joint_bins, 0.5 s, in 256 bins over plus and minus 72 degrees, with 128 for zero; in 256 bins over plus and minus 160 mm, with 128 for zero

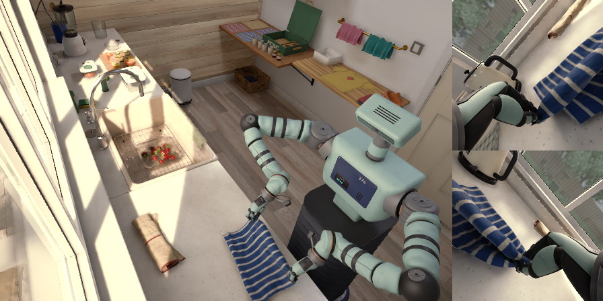R joints 79 63 -95 135 56 -91 132, 408 -157 1001, 10 0 -100, 100 0 10, 1, tips 13 29 105, 17 42 105, 4 43 106. L joints 93 54 -106 130 58 -85 139, 423 125 1002, 9 0 -100, -100 0 -9, 0, tips 12 -31 105, 18 -41 105, 4 -40 106. Torso joints 337. Base. Camera 938 397 2063, -41 -62 -67, -86 51 6

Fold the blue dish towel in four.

117 118 122 118 112 130 132 0 128 128 128 128 128 128 128 128 128 123 125 127 125 123 127 130 0 128 128 128 128 128 128 128 128 128 128 128 128 128
